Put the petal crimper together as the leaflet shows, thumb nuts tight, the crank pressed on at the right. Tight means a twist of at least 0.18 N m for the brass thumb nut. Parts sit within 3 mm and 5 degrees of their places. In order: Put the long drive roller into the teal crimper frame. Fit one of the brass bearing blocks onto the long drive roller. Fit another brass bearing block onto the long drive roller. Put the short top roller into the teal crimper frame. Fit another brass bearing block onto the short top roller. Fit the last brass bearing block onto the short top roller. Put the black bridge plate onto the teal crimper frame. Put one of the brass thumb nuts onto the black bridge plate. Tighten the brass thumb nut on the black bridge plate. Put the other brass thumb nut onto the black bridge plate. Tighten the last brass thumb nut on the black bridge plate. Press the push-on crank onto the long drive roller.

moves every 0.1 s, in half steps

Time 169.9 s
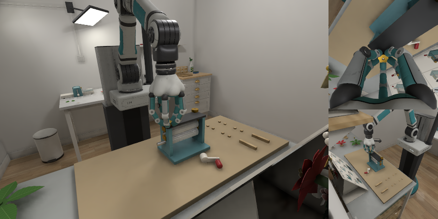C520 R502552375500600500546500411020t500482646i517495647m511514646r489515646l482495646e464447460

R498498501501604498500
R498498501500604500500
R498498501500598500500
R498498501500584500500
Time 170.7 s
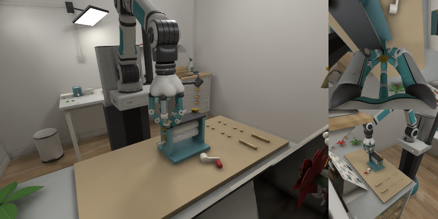C520 R502552375500600500426500433020t500482646i517493647m512514646r491516646l482496646e464447460

R498498499500566500500
R498498499500566500500i482507489m484490490r507485491l520499489
R498498499500556500500i483509489m483491490r506484491l518501490
R498498499500532500500
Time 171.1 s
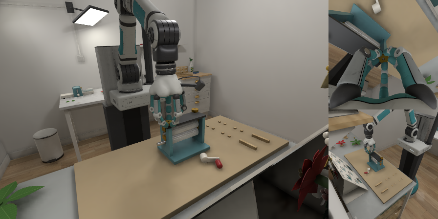C520 R502552375500600500402500479020t500482646i516492646m514513646r493517646l484494646e464447460

R498498501500512500500i484510490m482492490r504483491
hold
hold
R496496501500496500500t500509495i490507494m490493494r504489494l512501494
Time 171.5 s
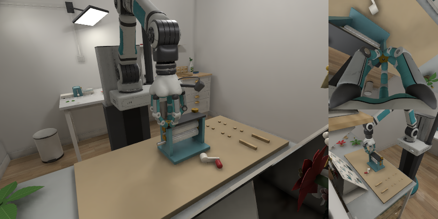C520 R502552375500600500401500483020t500482646i516492646m514513646r493517646l484494646e464447460

R496496501500490500500t500502499i498502499m497499499r501497499l503500499
Rt500499500i500499500m500501500r500501500l499500500
Ri500499500m500501500
Rt500499500i500500499m500501500r499501500
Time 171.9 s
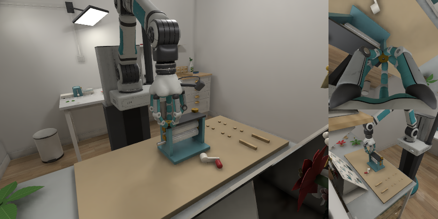C520 R502552375500600500402500479024t500480647i518491647m515514646r492519646l482493647e464447460

Ri501500499l499500499
Rt500497499i503500499m502503499r497503499l497499499
Rt500492499i509499500m503508500r494505500l492498500
Rt500491499i508500500m502508500r494504500l492498500
Rt500494500r495502501l494499501
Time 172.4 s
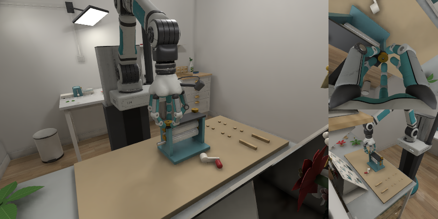C520 R502552375500600500402500479038t500472646i525491646m517521646r487522646l475491646e464447460

Rt500498501m499503501r497501501
Rr498500501
Rt500501500i501501500
Rr499500500
R498492501
R498480501e500482500
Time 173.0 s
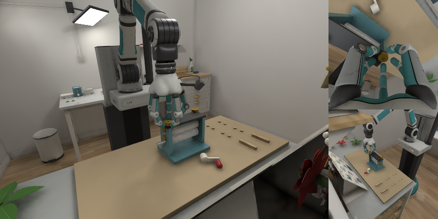C520 R502551375500600500402500479040t500472646i527492646m516523647r484523647l473491647e464447460

R498462501e501464498
R498452501e501456498
R498454501e500458500
R498460499e501460498
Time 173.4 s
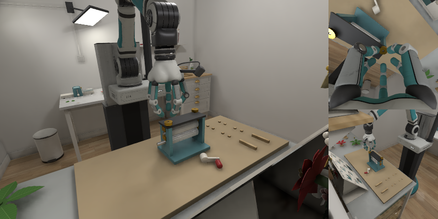C520 R502541375500600500402500479040t500472646i527492646m516523647r484523647l473491647e464438460

R498474499e501470496
hold
hold
hold
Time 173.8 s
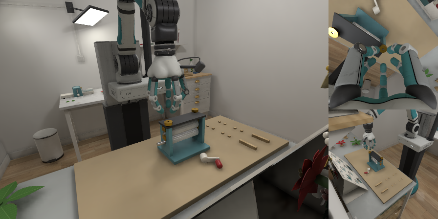C520 R502539375500600500402500479040t500472646i527492646m516523647r484523647l473491647e464435460

hold
hold
R509486498489484495500t500496500i503499500m502503500r498503500l497499500
R522474495475466491500t500493500i506498500m504506500r496506500l493498500
R537468493464448488500t500490500i509497500m506508500r494508500l490497500
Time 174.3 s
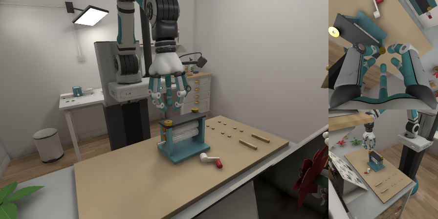C520 R504537374504600491406501467045t500469646i529491646m518525647r482525647l471491647e463433464

R550474490455432490500t500489500i511496500m507509500r493509500l489496500
R555488487453424496500t500491500i510496500m506508500r494508500l490497500
R553502487454420502500
R549516488456420511500
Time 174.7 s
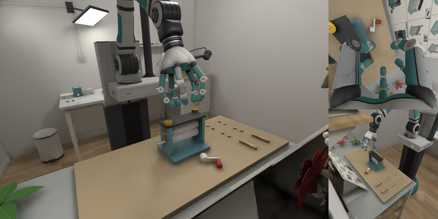C520 R515534371517593468431488429066t500458646i539487646m524533647r476533647l461487647e461430471

R544524489456422517500i501500500
R542532490461422523500
R537536491464420528500
R533542492471420534500
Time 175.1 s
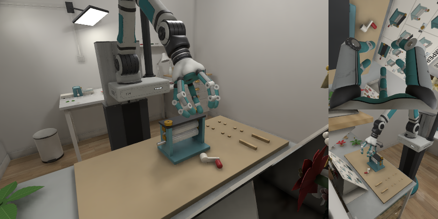C520 R527541368529584454494453412070t500457646i541487646m526535647r475535647l458487647e464431469

R529544493475422539500
R527546493483424543500
R527546493491424543500
R525546492501424544500
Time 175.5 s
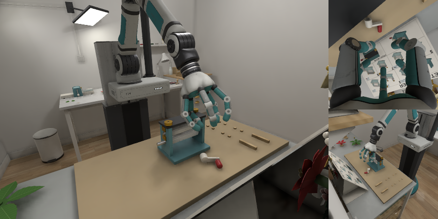C520 R533550366529586458550449430070t500457646i541487646m526535647r475535647l458487647e471436460

R523550492509422544500
R521552491518424542500
R521552491525428538500
R519550492531436531500
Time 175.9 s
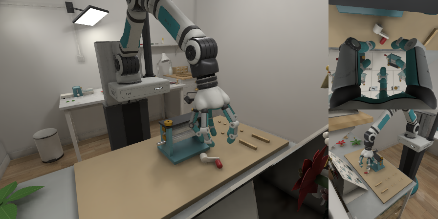C520 R539563364515598484595481475070t500457646i541487646m526535647r475535647l458487647e481448447

R514546493533448525500
R509536496526462517500
R504526499520474511500
R502514501513486507500
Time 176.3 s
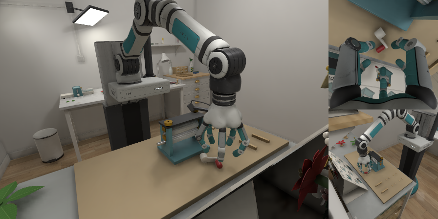C520 R541572364502600508600498503070t500457646i541487646m526535647r475535647l458487647e489464435

R500506500505494503500
hold
hold
R496522499t500501500i499500500m499498500r501499500l501500500
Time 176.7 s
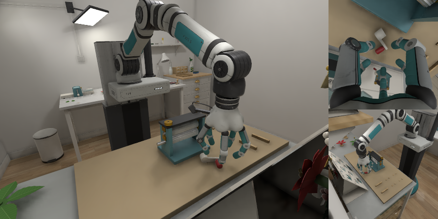C520 R541573364500599510600500506070t500457646i541487646m526535647r475535647l458487647e490467434

R494546498t500504500i496501500m497496500r503496500l505501500
R496548499t500505500
R498534499t500505500i496501500m497496500r503496500l505502500
R498516499t500505500i496501500m497496500r503496500l505502500
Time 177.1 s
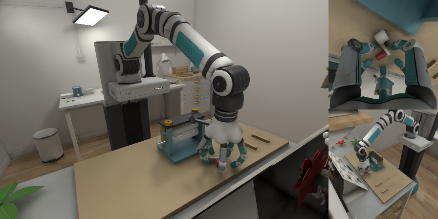C520 R541582363500599510600500506061t500462646i538488646m523531647r477532647l463488647e491471432

Rt500504500i496501500m497496500r503496500l505502500
Rt500504500i496501500m497496500r503496500l505501500
R498498501t500504500i496502500m497495500r503496500l505501500
Rt500504500i496502500m497495500r503496500l505502500
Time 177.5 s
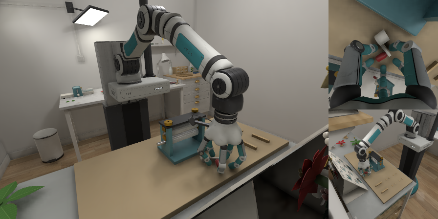C520 R541583363500599510600500506050t500467646i533489646m520527647r481527647l468489647e491471432

Rt500504500i496502500m497495500r503496500l505502500
Rt500504500i496501500m496496500r503496500l505502500
Rt500504500i496501500m496496500r503496500l505502500
Rt500504500i496501500m496495500r503496500l505502500
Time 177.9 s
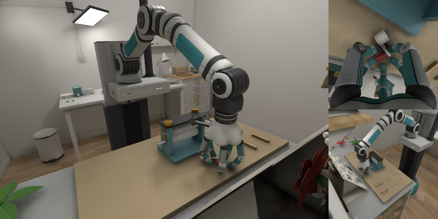C520 R541583363500599510600500506039t500472646i529491646m516522647r484523647l474491647e491471432

Rt500504500i496501500m497495500r503495500l505502500
Rt500504500i501500500m497495500r503495500l501500500
Rt500504501i501500500m496495500r503495500
Rt500504500m496495499r503495499l500499499
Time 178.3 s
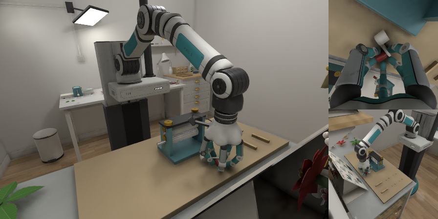C520 R541583363500600510600500506029t500476646i529491647m513517647r487518647l475492647e491471432

Rt500505500m496495499r504495500
Rt500506500m496495500r503496500
Rt500505500m497496500r503496500
Rt500501500m497496500r504495500
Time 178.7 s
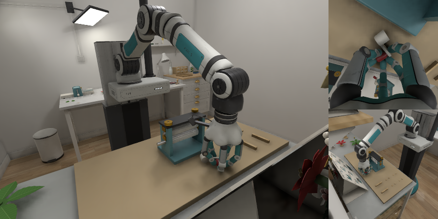C520 R541583363500599510600500506016t500482647i529491647m508511647r491513647l475492647e491471432

Rt500499499m500499499
Rt500504498i496501499m497496497r502497498l503501499
Rt500510496i489503496m493491494r505493494l510504496
Rt500515493i483505492m490486490r509488490l516506492
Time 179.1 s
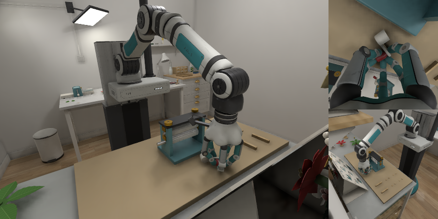C520 R541583363500599510600500506014t500481647i529491647m507510647r492511647l475492646e491471432

Rt500515492i482505492m489484489r510486489l518505491
hold
hold
R498488501i484503492
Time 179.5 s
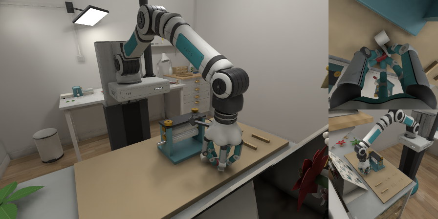C520 R541583363500599510600500506011t500483647i527493646m506510646r493510646l477493646e491471432

R496476501
R494460498493502496500
R491448494486506490500
R479436486472516482500
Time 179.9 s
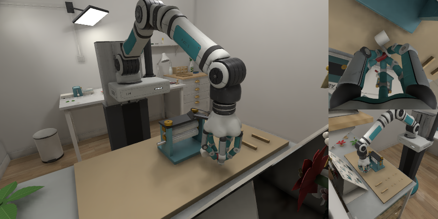C520 R541576363503600505600496504011t500483647i526493646m506510646r493510646l477493646e488465435

R466430479459526475500m491485489r508487491l518503491
R449426472452534469500
R425432464453546467500
R401446460461556467500
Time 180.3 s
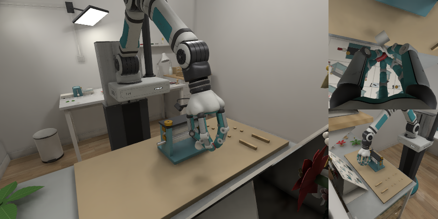C520 R530561355521593469595473483011t500483647i526493646m506509646r493510646l477493646e475445448

R385472466482560473500i484502493l518503491
R377500478508560486500
R382524492537558499500
R396538502560550509500
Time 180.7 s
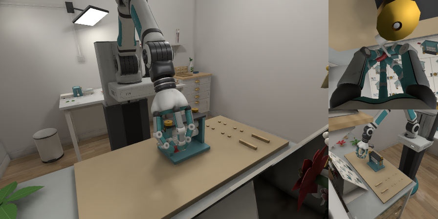C520 R505559350515592464574465443011t500483647i527492646m506509646r493509646l477492646e466441449

R418544512570540518500
R437544519571532523500
R451542522564524523500
R463538523557518519500i483501492m492485489r507488491
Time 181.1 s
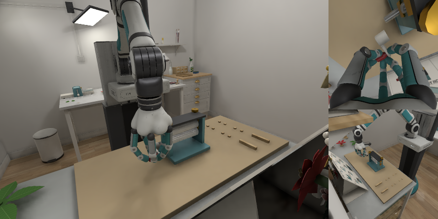C520 R490569355498599511558510419011t500483647i527492646m506509646r493509646l477492646e466455432

R477532523545510516500
R489524518532506511500
R497514512517502506500
R498506506507500504500
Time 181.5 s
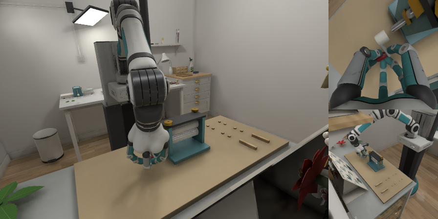C520 R487575359491593535551535421011t500482647i526492646m506509646r493509645l477492646e468468423

R499500504m492486490r506488492l519502490
hold
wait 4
R499498502
Rm493486491r506489493
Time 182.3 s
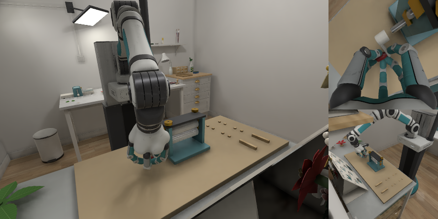C520 R487575359490593536551536422011t500482647i526492646m506509646r493509645l477492646e468469423

hold
R499498502
hold
R501498502
R509498506499498502500
R516498510499496504500
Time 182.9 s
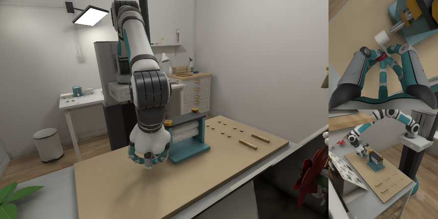C520 R487575359490593536551536422011t500482647i526492646m506509646r493509646l477492646e469469423

R516498510
R510496509
R505496505t500515492i482501492m493487491r505489493l520502489
R501498502
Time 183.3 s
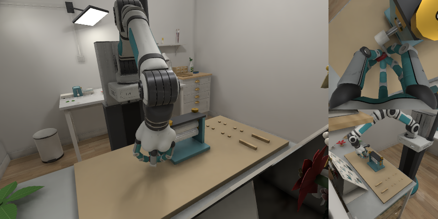C520 R490575361487593536552537423011t500482647i526492646m506509646r493509646l477492646e471468424

hold
hold
R507498506
R514498510500502500500
R515498512
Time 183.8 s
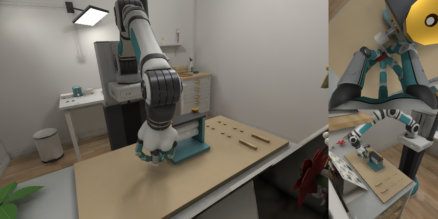C520 R491575362488593536552537423011t500482647i526491646m507509646r493509646l477492646e471468424

R512498509m493487492r504490494l520501490
R507498506
hold
hold
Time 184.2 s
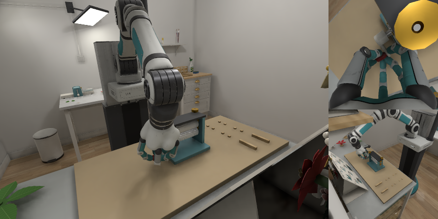C520 R493575362488593536551537422011t500482647i526491646m506509646r493509646l476492646e472467425

R498498501501502498500
R492498500
R492498498500502500500
Rm494488492l521501488
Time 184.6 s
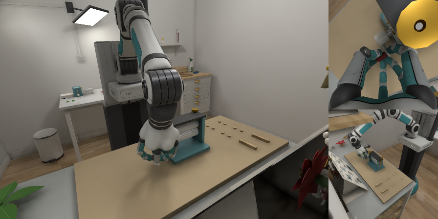C520 R493575362488592536551537422011t500482647i526491646m506509646r493509646l477492646e472468425

hold
hold
R498498501t500508496i490501496m497494496r502495497l511501495
R499498502t500499500i499500500m499500500r499500500l500500501
Ri501500500m500501500l499500500
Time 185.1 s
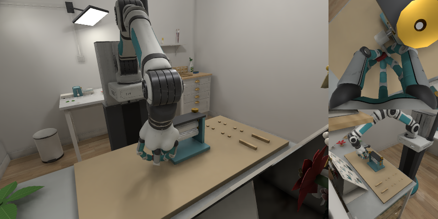C520 R493575362488593536550537422012t500482647i527491646m507510647r493510646l476492646e472468425

R500500500r499500500
Rt500500499i500500499m501500499r499501499l500499499
R501498498t500499500i501499500m501501500r499501500l499499500
R502490492495504497500t500495500i504498500m504504500r497505500l496498500
